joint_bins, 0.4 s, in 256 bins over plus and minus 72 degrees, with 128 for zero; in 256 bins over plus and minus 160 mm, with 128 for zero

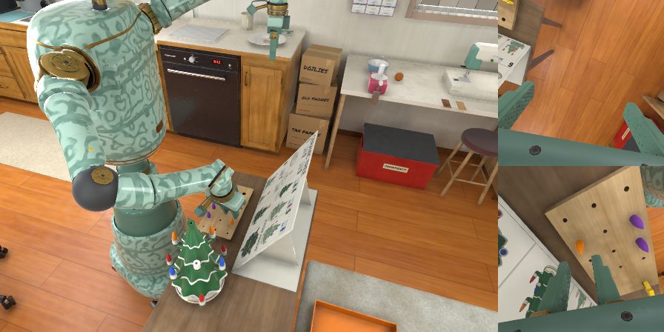R joints 63 52 -88 98 91 -65 -2, 447 -231 77, 11 26 -96, -91 40 0, 27. L joints 119 37 -103 81 149 -118 83, 517 230 429, 0 0 -100, 0 100 0, 110. Torso joints 412. Base. Camera 585 -862 824, -10 75 -65, 99 15 2

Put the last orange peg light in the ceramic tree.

127 127 128 126 127 130 127 63 128 128 128 128 128 128 128 255 128 128 128 128
